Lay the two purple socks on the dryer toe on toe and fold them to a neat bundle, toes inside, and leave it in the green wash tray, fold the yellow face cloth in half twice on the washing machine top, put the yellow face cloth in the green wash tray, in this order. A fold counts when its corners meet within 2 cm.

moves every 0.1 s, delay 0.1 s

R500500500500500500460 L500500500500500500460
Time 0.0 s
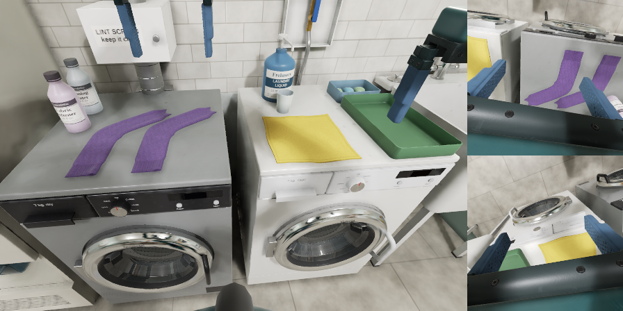C542 R575540319500600501400500501110e615488255 L478528350500600500400500501110e434486290 E500541

R500500500500500500460 L502503499500497500460
R500500500500500500460 L506507497500492499460
R500500500500500500460 L511513495500485499460
R500500500500500500460 L516518493500479498460
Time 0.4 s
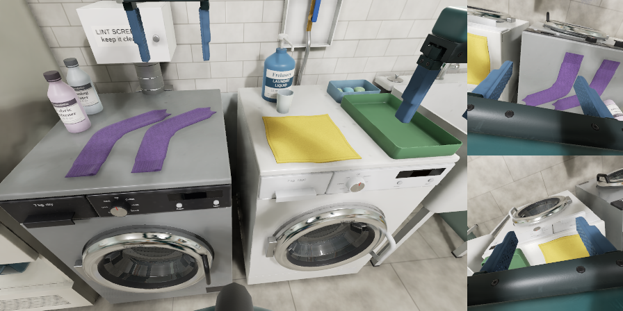C542 R575540319500600501400500501083e615488255 L480530349501600500400501493087e434486290 E500541

R500500500500500500460 L518521492501476498460
R500500500500500500465 L519522492501475498461e505495496
L519521492501476498500e505498499
L519521493501476498500e502502502
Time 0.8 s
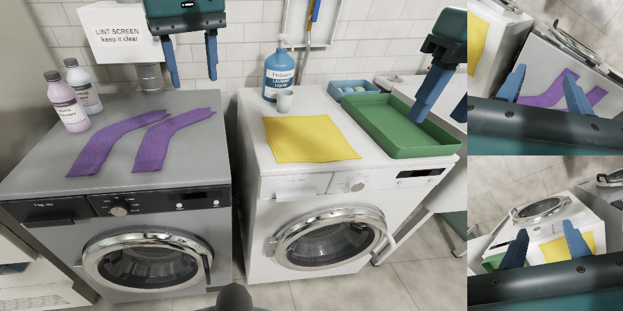C542 R575540319500600501400500501047e615488255 L488539346503600502409503458051e435485289 E500541

L518522493501475498500
L518521492501475498500
L518521492501476498500
L518521492502476498500e509500501
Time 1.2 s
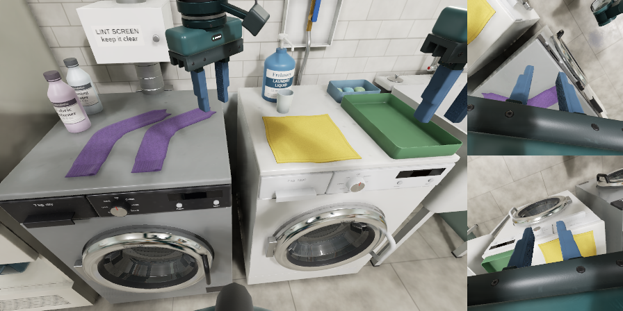C542 R575540319500600501400500501034e615488255 L496549342504600504431506428034e437485290 E500541

L515519494502479499500e508502503
L512514495501483499500
L507508497500490499500
L503503499500496500500
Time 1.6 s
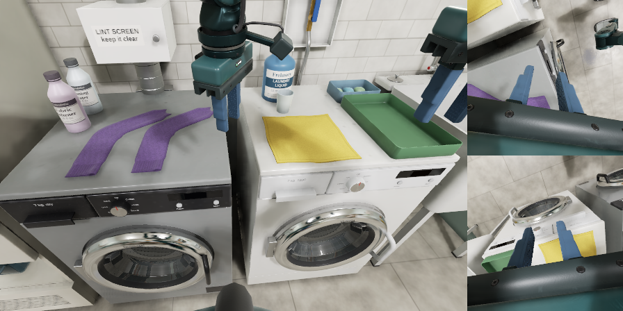C542 R575540319500600501400500501034e615488255 L502556339504600508454509411034e441485290 E500541

hold
hold
hold
B502502504
B507507514
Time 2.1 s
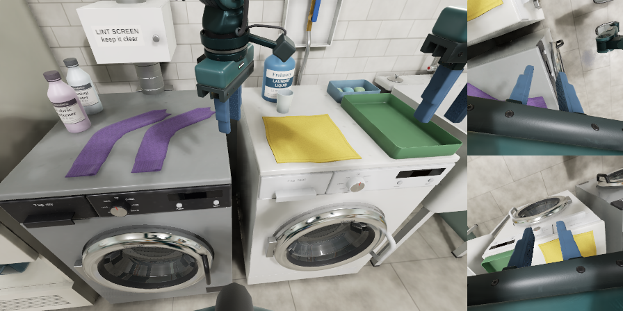C542 R575540319500600501400500501034e615488255 L502557339504600508456508411034e442485290 E500541

B514513528
L498501501 B520520542
B525526553
B529531562
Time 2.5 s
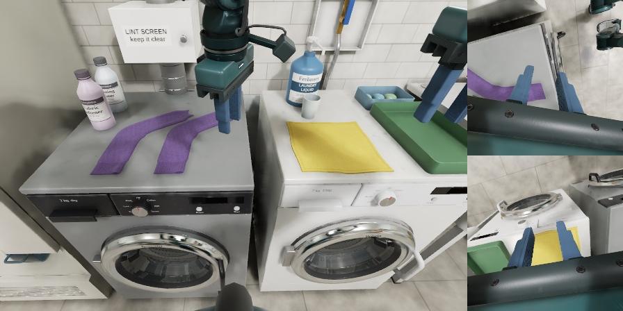C541 R575540319500600501400500501034e615488255 L502557339503600508456508411034e442485290 E500541

B532534569
B533536572
B534536574
B533535572
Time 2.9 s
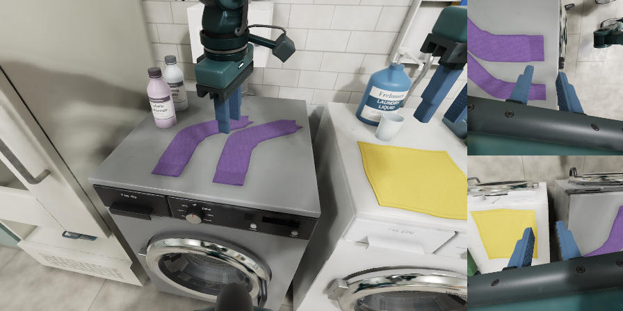C542 R575540319500600501400500501034e618488249 L502557339504600508456508411034e446485290 E500541

B531532566
B527529558
B523524549
B517517537
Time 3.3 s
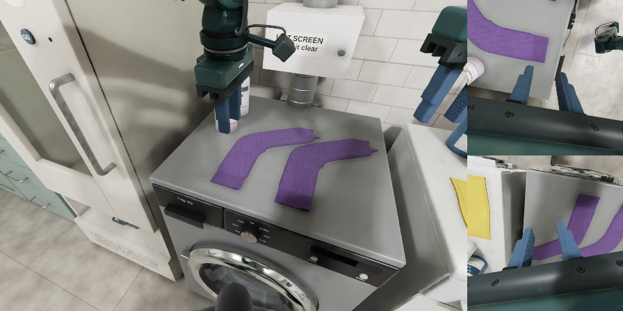C542 R575540319500600501400500501034e617488251 L502557339504600507456508411034e445485290 E500541

B511511524
hold
hold
hold
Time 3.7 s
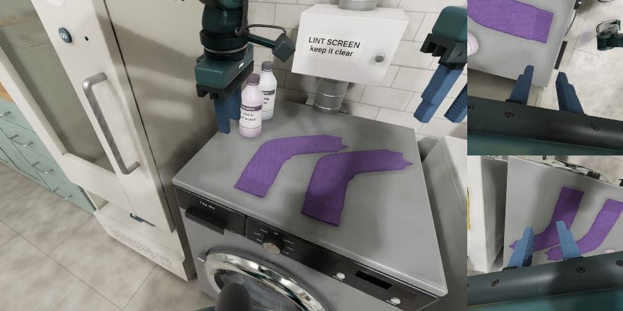C542 R575540319500600501400500501034e615488255 L502557339504600507456508411034e442485290 E500541

hold
hold
hold
hold
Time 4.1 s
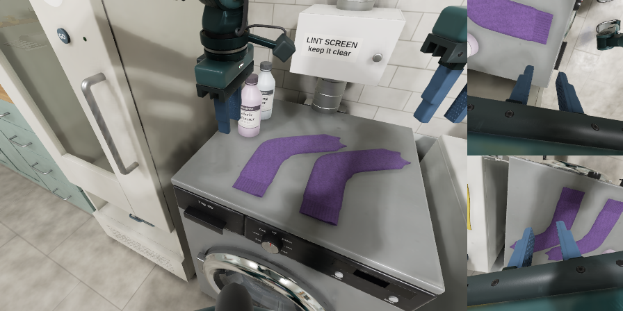C542 R575540319500600501400500501034e615488255 L502557339504600508456508411034e442485290 E500541

hold
R501500501500501500500
R504499501501504501500
R509497503503508502500
R515496504504512503500
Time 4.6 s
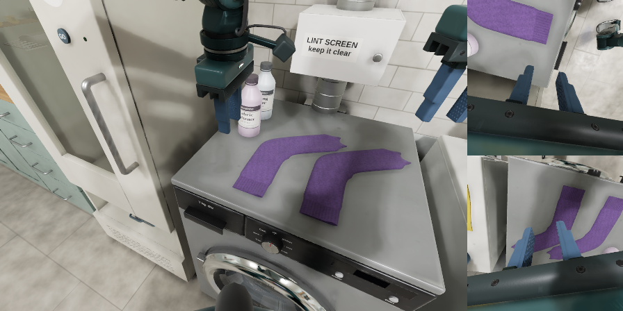C542 R576540319499600502400499505034e616489254 L502557339504600508456508411034e442485290 E500541

R520495505504516505500
R524495506505521506500e511508484
R528495507506524507500e512509481
R532495507507528509500e515514479
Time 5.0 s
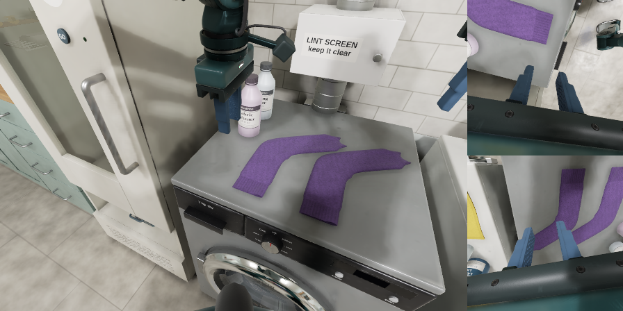C542 R586538321493599510405490531034e620492249 L502557339504600508456508411034e442485290 E500541

R536497507507530511500e516519479
R538500507506532513500e517523479
R539503506505535516500e517527480
R540507507504536519500e517531482
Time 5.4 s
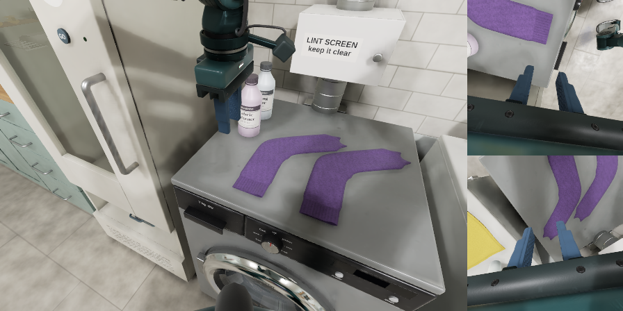C542 R599537324484596523428473563034e627500240 L502557339504600507456508411034e442485290 E500541

R538512509503536521500e516535485
R535517511502536522500
R530521513500536524500
R523525517498534526500e510540500
